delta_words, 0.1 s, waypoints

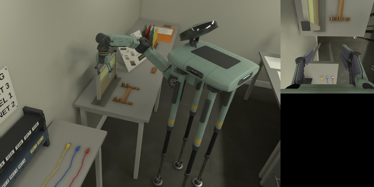R -183 853 1364, 0 100 0, 97 0 -23, 80. Base. Camera 1188, 5 59 80, 100 -8 0

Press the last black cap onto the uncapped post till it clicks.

done
